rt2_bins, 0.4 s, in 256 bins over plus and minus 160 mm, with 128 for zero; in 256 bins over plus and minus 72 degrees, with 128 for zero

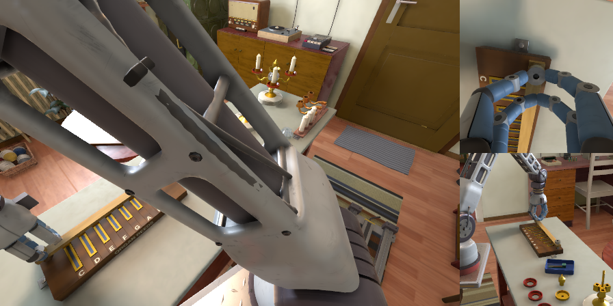R 667 416 66, -1 -1 -100, 88 47 -1, 19, tips 17 -17 146, 18 18 146, -18 5 141, -18 -4 141. Base. Camera 312 147 514, 60 -37 -71, -53 -85 0

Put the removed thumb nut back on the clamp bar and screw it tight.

0 117 129 128 128 128 43 246 128 128 128 128 128 128 128 128 128 128 128 128 128 128 128
